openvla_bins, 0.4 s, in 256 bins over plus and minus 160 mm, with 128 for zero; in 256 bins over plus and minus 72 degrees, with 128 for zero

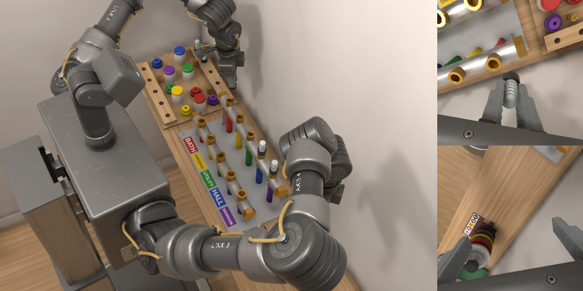R 217 148 1168, 1 59 81, 34 -76 55, 110. L 45 -204 1625, 13 60 79, 18 -80 57, 17. Base. Camera 1422, -1 -59 -81

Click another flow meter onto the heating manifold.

128 128 128 128 128 128 255 153 180 62 129 129 130 20 128 128 128
